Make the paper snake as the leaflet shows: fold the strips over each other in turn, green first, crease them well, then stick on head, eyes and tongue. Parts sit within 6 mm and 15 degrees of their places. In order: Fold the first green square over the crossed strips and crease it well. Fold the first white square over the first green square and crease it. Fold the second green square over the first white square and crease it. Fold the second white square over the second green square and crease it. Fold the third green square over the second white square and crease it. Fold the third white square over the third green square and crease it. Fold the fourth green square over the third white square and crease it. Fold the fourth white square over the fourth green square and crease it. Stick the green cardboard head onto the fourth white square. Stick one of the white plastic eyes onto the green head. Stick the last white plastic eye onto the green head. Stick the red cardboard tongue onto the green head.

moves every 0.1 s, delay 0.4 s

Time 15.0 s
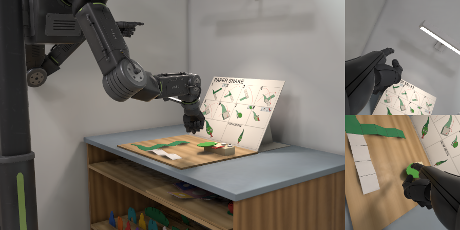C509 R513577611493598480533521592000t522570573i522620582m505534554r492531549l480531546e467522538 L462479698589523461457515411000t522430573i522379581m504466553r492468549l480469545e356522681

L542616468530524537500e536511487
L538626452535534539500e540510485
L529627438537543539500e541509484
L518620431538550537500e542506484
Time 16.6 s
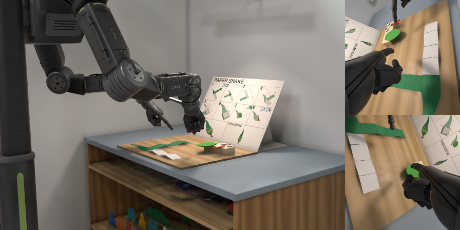C509 R513577610493598480533521592000t522570573i522620582m505534554r492531549l480531546e467522537 L478578659487599504405486526000t522430573i522379581m504466553r492468549l480469545e388529667

B496494513
B492487528
B489480541
B486475553
B483470562
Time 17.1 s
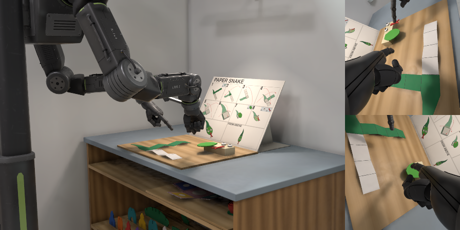C509 R513577611493598480532521592000t522570573i522620582m505534554r492531549l480531546e467522537 L478578659487599504405486526000t522430573i522379581m504466553r492468549l480469545e388529667

B482467569
B481465572
B481465572
B482466570
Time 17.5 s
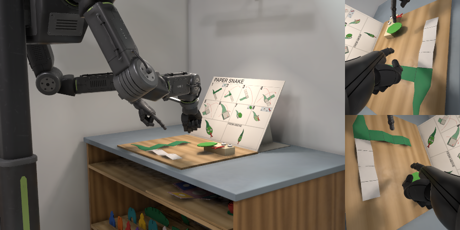C509 R511577617496598479519521596000t522570573i522620582m505534554r492531549l480531546e474522537 L470578660486599502402486513000t522430573i522379581m504466553r492468549l480469545e381529657

B483469564
B485474555
B488480544
B492485531
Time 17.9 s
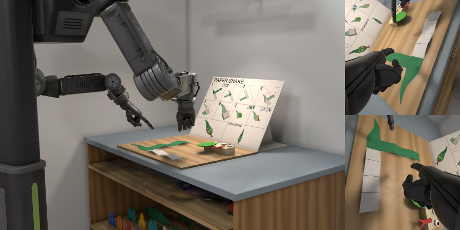C509 R507577625500598479498521598000t522570573i522620582m505534554r492531549l480531546e488522540 L457578658486599499401486491000t522430573i522379581m504466553r492468549l480469545e370529637

B496492517
hold
hold
hold
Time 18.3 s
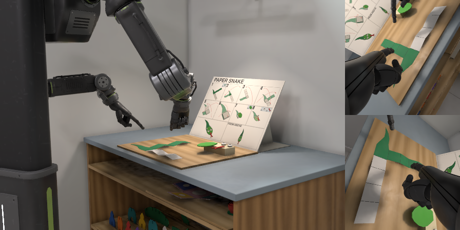C509 R502577630503598479483521596000t522570573i522620582m505534554r492531549l480531546e497522544 L448578655487599497404486476000t522430573i522379581m504466553r492468549l480469545e365529619

hold
hold
hold
hold
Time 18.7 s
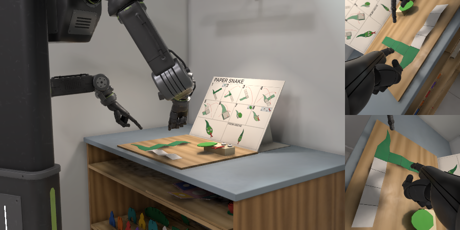C509 R502577632504598479481521596000t522570573i522620582m505534554r492531549l480531546e499522545 L447578655487599496404486474000t522430573i522379581m504466553r492468549l480469545e365529616

hold
hold
R499502500501498500500 L499503501500502501500
R499506501501497500500 L500508502500504502500e501496511
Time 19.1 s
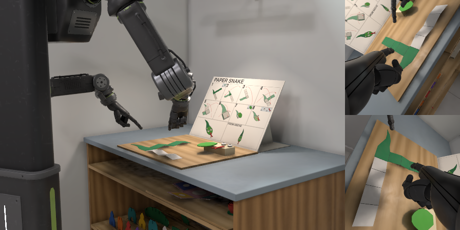C509 R502577631504598479481521596000t522570573i522620582m505534554r492531549l480531546e499522545 L447578655487599496404486474000t522430573i522379581m504466553r492468549l480469545e365529616

R498512502502496500500 L501517503499505502500e503494517
R496517504502496500500 L501525505499505503500e506494516
R495521505502495501500 L501530505499505503500e511495512
R495523505502495501500 L501530505500505503500
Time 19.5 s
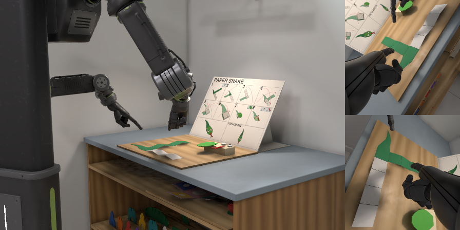C509 R502577631504598480480521596000t522570573i522620582m505534554r492531549l480531546e499522545 L447579655486599496404486475000t522430573i522379581m504466553r492468549l480469545e365529617

R496523505502495501500 L501525504500506502500
R497523505503496500500 L501518504500506502500
R498523505503495500500 L499513502
R498523505502495500500 L497510500
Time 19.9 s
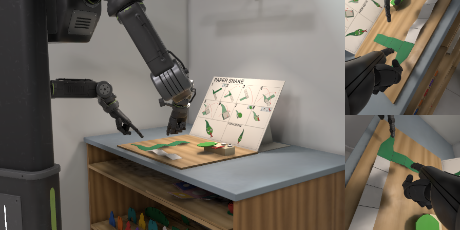C509 R501583633504598482475519595000t522570573i522620582m505534554r492531549l480531546e498522547 L448587657482598496403482481000t522430573i522379581m504466553r492468549l480469545e367527621

R499518504502495500500 L495509499
R500513503502496500500 L495508499
hold
hold
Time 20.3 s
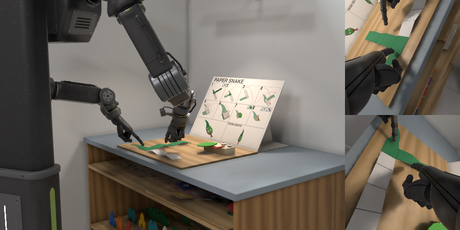C509 R500592635505599485469516594000t522570573i522620582m505534554r492531549l480531546e496523550 L448594658480598497403479487000t522430573i522379581m504466553r492468549l480469545e371526623

hold
hold
hold
hold
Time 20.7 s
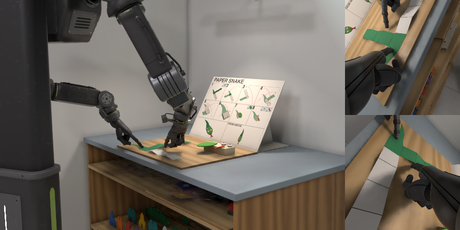C509 R500596636505599487465514593000t522570573i522620582m505534554r492531549l480531546e496524553 L447596658480598497403480487000t522430573i522378580m504466553r492468549l480469545e371526623

R499499500
hold
hold
L498502499
L497503499
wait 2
R499500500
L498501499
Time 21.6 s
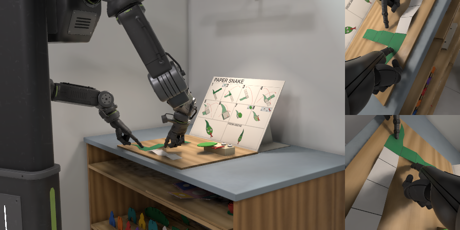C509 R500596636505599487465514593000t522570573i522620582m505534554r492531549l480531546e496524553 L447596658480598497403480487000t522430573i522378579m504466553r492468549l480469545e371526623

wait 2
R496500504
R493500508500499500500
R491501511
R491500511
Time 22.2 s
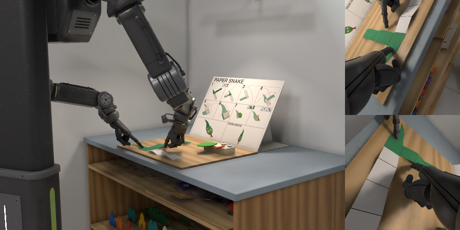C509 R500596636505599487465514593000t522570573i522620582m505534554r492531549l480531546e496524553 L446597658481598497403481487000t522430573i523377578m504466553r492468549l480469545e371526623

R492494508499500499500
R494487503497500499500
R492482498495499498500
R490480494493498497500
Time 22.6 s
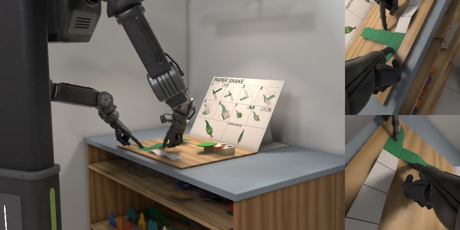C509 R499597639505599487465514592000t522570573i522620582m505534554r492531549l480531546e495524555 L446597658481598497403481487000t522430573i522377578m504466553r492468549l480469545e371526623

R485482491492498497500
R481484490491498496500
R477488490491498496500
R476492490491498496500
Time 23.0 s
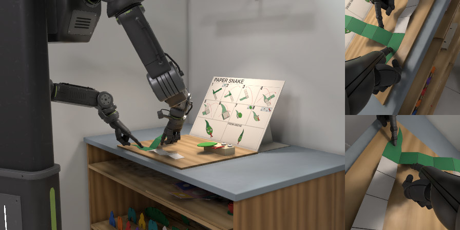C509 R496593640507598483464518592000t522570573i522619583m505534554r492531549l480531546e495524557 L446597658481598497403481487000t522430573i522377578m504466553r492468549l480469545e371526623

R478497491492498497500
R481500492492497497500
R488501496492497497500
R495500499493498497500
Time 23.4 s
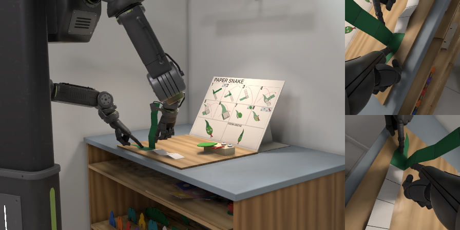C509 R490588637511596474463528589000t522570573i522620582m505534554r492531549l480531546e495524556 L446597658481598497403481487000t522430573i522377578m504466553r492468549l480469545e371526623

R501501502494498497500
R504503503495498497500
R508504505496498498500
R510503506496498498500
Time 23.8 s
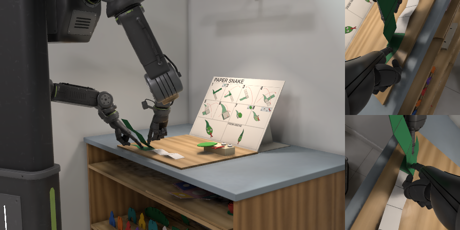C509 R485588635516593466462538584000t522570573i522620582m505534554r492531549l480531546e493525558 L446597658481598497403481487000t522430573i522377578m504466553r492468549l480469545e371526623

R509502506
R506502504497499499500e504495511
R504504500e506495507
R504508497499500499500e506496503
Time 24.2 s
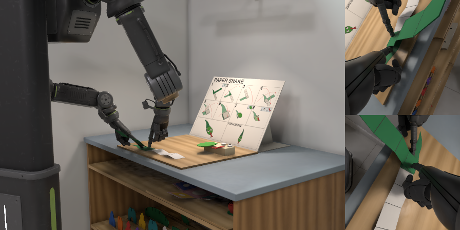C509 R486588635519590461461543581000t522570573i522620582m505534554r492531549l480531546e493524562 L446597658481598497403481487000t522430573i522377578m504466553r492468549l480469545e371526623

R505511494e504498499
R505513492e502499497 L499500499
R503512493 L502496500
Ri498496505 L504492500
